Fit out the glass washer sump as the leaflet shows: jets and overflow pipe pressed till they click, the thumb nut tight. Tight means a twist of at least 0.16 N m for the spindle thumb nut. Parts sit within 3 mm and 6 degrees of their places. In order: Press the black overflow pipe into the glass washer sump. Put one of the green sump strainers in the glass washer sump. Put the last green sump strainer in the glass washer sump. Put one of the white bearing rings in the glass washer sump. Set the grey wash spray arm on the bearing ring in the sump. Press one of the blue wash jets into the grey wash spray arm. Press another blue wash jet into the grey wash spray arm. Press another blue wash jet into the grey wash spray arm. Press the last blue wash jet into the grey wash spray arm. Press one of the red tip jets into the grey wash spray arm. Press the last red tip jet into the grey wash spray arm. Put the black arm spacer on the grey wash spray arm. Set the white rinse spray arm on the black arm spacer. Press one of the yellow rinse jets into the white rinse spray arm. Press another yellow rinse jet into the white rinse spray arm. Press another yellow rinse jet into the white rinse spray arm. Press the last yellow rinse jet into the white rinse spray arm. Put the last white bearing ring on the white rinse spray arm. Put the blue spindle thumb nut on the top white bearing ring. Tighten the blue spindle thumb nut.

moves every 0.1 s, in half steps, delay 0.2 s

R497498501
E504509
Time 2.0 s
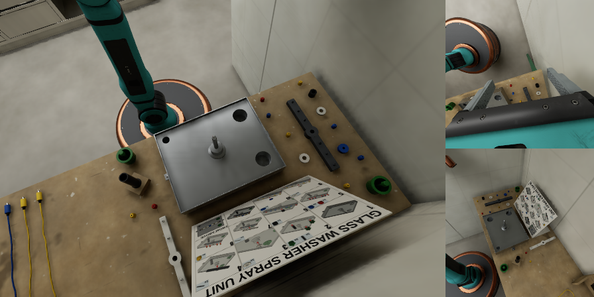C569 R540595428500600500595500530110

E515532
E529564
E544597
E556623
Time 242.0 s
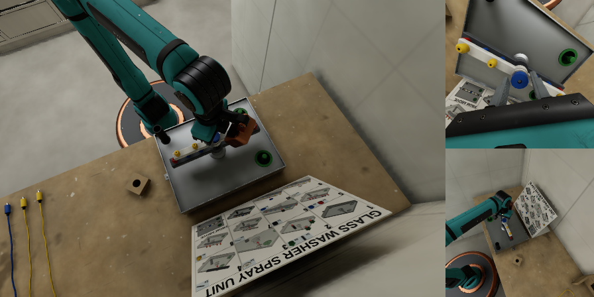C569 R486638310500600500530500595043

R498496502500366500500
R498496502500364500500
R499498502500364500500
R499498502502388501500
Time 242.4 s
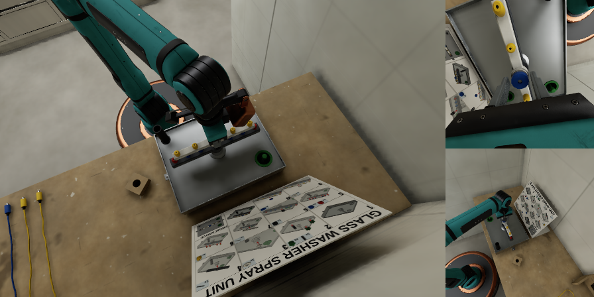C569 R486638310500600499454501589043

R499498501501432501500
R498498501500470500500
hold
hold
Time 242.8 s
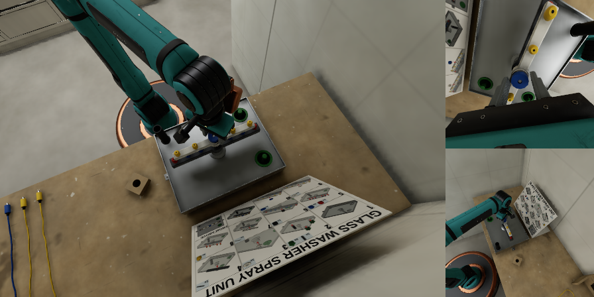C569 R486638310500600500413500549043

hold
R498498501500500500460
R498498501500500500460
R498498501500500500467
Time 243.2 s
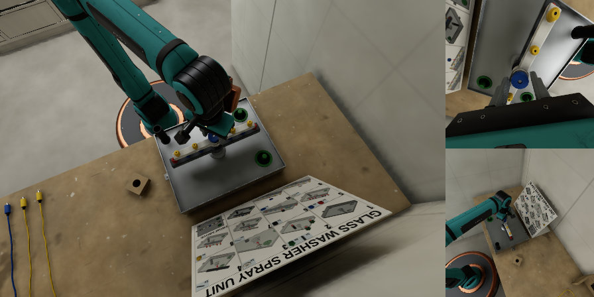C569 R486638310500600500412500547040

hold
R498498501500508500500
R498498501500544500500
R498498501500584500500
R498498501500616500500
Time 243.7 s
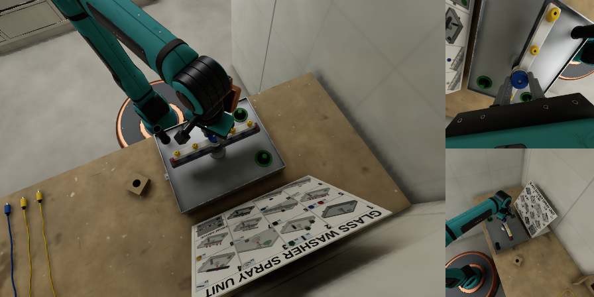C569 R486638310500600500412500548032

R498498501500628500500
R499498502500632500500
R499498502500632500500
R499498502500634500500
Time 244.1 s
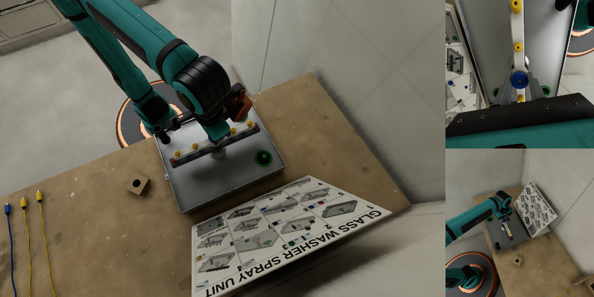C569 R486638310500600500452500588032

R500498500500634500500
R500498500500634500500
R500498500499632498500
R500498500499632498500
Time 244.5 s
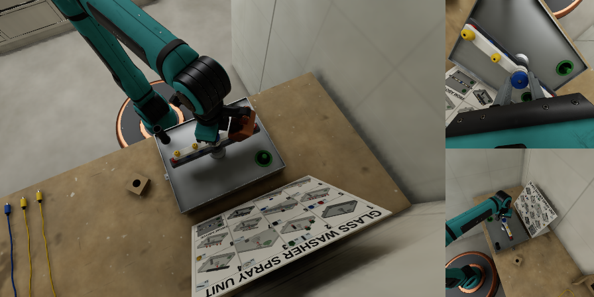C569 R486638310500600500527500596032

R500498500499634498500
R500498500498634499500
R500498500498634499500
R500498500498634499500
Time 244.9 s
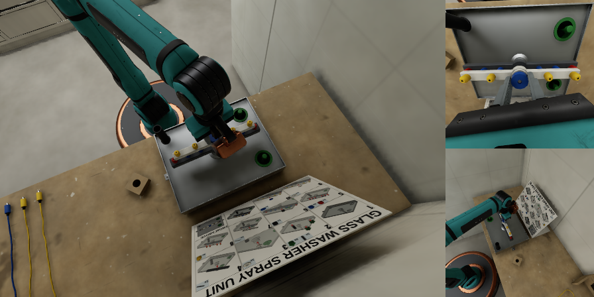C569 R486638310500600500587500550032

R500498500498634500500
R498498500498632500500
R498498501500632500500
R498498501500634500500
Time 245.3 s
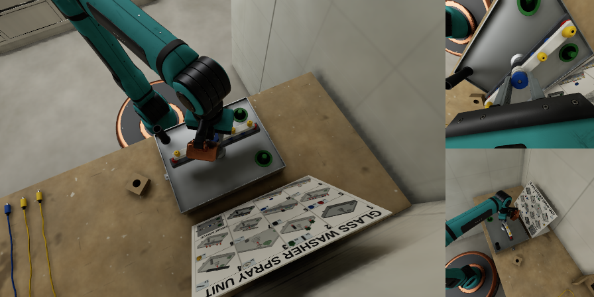C569 R486638310500600500597500474032

R498498501500634500500
R499498501499634501500
R499498502500626500500
R498498499500590500500
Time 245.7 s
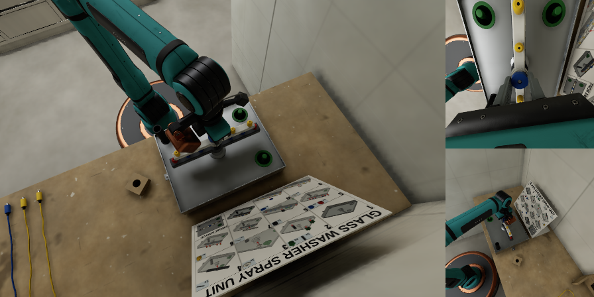C569 R486638310500600500550500414032

R498498500500550500500
hold
hold
hold
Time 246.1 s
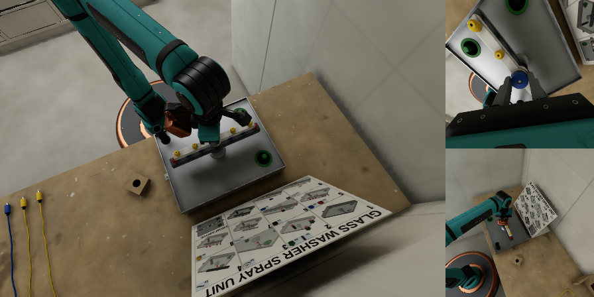C569 R486638310500600500497500400033

hold
R500498500500502500517
hold
hold
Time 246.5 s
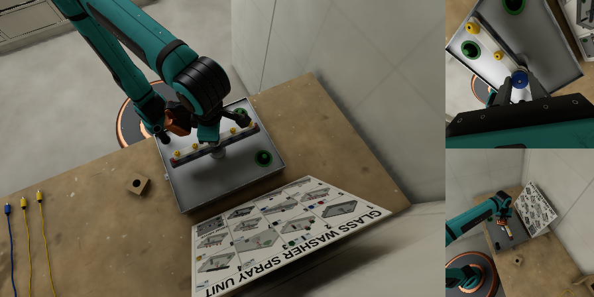C569 R486638310500600500494500400033

hold
R498490502
R498480502
R498462502
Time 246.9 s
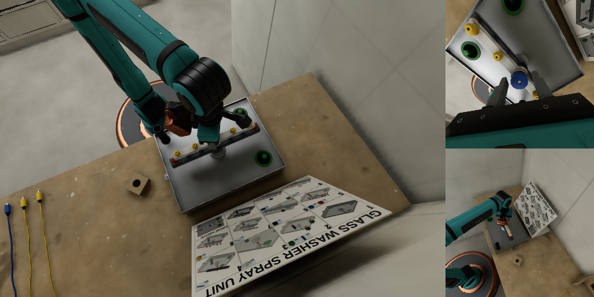C569 R486638310500600500493500400050

R498442502
R498422502
R498410502
R498408502
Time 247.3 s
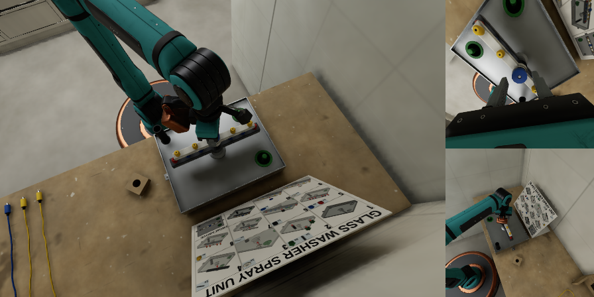C569 R486632310500600500493500400050

R498412502
R498426502
R498442502
R498462502
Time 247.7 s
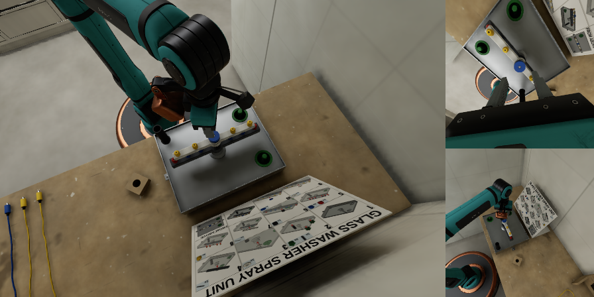C569 R486617310500600500493500400050

R498478502
hold
hold
hold
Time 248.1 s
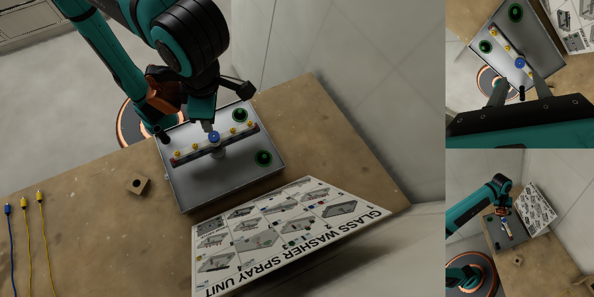C569 R486611310500600500493500400050

hold
hold
hold
hold
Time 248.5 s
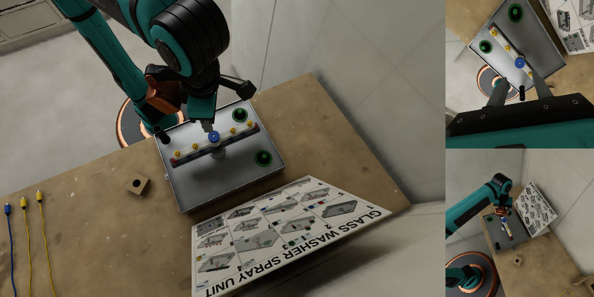C569 R486611310500600500493500400050

hold
hold
hold
hold
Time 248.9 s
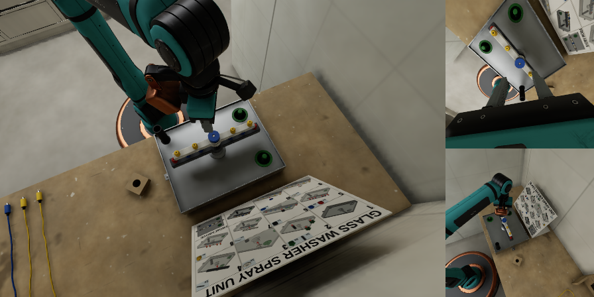C569 R486611310500600500493500400050

done
